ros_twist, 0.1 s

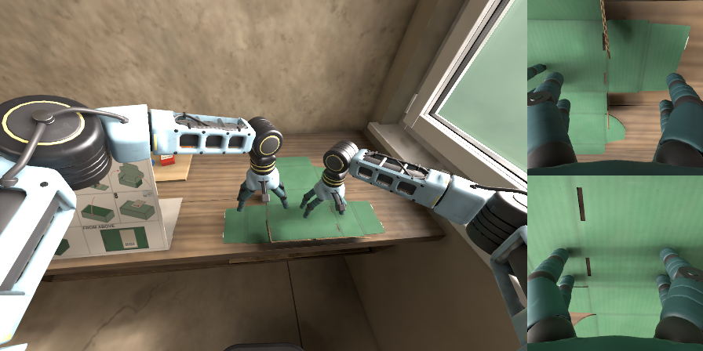R 511 -204 17, 0 0 -100, -8 100 0, 104, tips 19 -61 132, 19 59 133, -19 61 132, -19 -62 132. L 483 -6 97, 0 0 -100, -5 100 0, 112, tips 19 66 131, 19 -66 131, -19 -66 131, -19 67 131. Base. Head -1 45. Camera 135 -2 550, 71 -2 -71, -2 -100 0

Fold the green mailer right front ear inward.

right_twist: {linear: {x: -0.001, y: -0.005, z: 0.048}, angular: {x: 0.00, y: 0.00, z: 0.00}}
right_gripper: {position: 0.093}
right_thumb: {thumb_x: 0.004, thumb_y: -0.015, thumb_z: -0.006}
right_index: {index_x: 0.000, index_y: 0.016, index_z: -0.002}
right_middle: {middle_x: 0.000, middle_y: 0.019, middle_z: -0.008}
right_ring: {ring_x: 0.000, ring_y: -0.009, ring_z: -0.005}
left_twist: {linear: {x: -0.002, y: -0.003, z: 0.001}, angular: {x: 0.00, y: 0.00, z: 0.00}}
left_gripper: {position: 0.112}
left_thumb: {thumb_x: 0.000, thumb_y: 0.000, thumb_z: 0.000}
left_index: {index_x: 0.000, index_y: 0.000, index_z: 0.000}
left_middle: {middle_x: 0.000, middle_y: 0.000, middle_z: 0.000}
left_ring: {ring_x: 0.000, ring_y: 0.000, ring_z: 0.000}
cmd_vel: {linear: {x: 0.000, y: 0.000}, angular: {z: 0.00}}
head: {pan: 0.00, tilt: 0.00}
